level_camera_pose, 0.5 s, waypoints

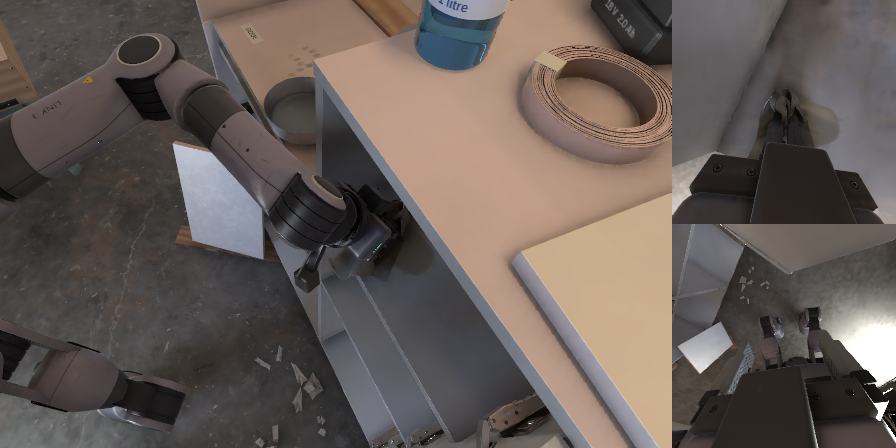R -239 381 -103, 0 100 0, -31 0 -95, 94. L 86 501 292, 49 78 39, 63 0 -78, 8. Camera 1400, 3 86 51, 100 -4 0
R440595224500600500469500405094 L521625323549578539563500422008

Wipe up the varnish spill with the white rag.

L529627309547579539563500422004
